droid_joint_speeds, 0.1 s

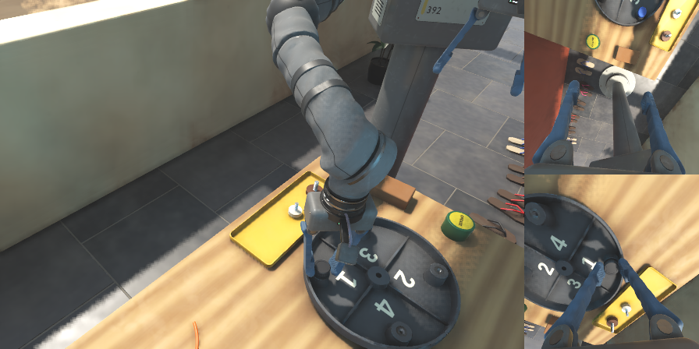R joints 81 34 -92 52 -121 96 165, 676 -347 855, 0 0 -100, 8 -100 0, 28. L joints 112 9 -92 99 -103 107 -154, 411 -66 1101, 0 0 -100, -51 -86 0, 124. Camera 1055 -490 1397, -75 4 -66, 0 100 7

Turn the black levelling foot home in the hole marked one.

[0.07, 0.00, -0.17, 0.01, 0.16, -0.09, -1.87, 0.69, 0.00, 0.00, 0.00, 0.00, 0.00, 0.00, 0.00, 0.00]
